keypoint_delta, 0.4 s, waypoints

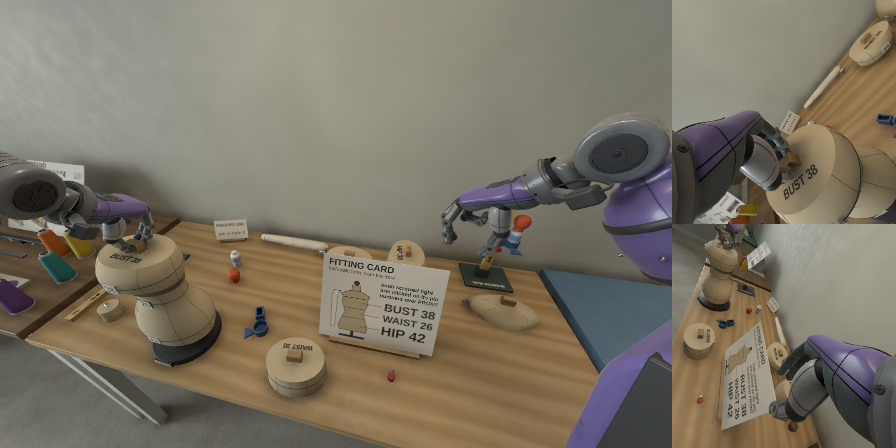R 238 279 338, 0 100 0, -67 0 75, 40, tips 15 19 124, 24 74 125, 7 75 125, -10 40 66. L -411 311 378, -32 94 10, -24 2 -97, 12, tips 15 -34 123, 23 -61 125, 7 -61 124, -10 -43 56. Base. Camera 644, 0 57 82, 100 0 0

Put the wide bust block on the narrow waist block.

R500500500t500500500i500500500m500500500r500500500 L500511499503500513498500489t502469485i499515494m498515493r500500500 B500500500
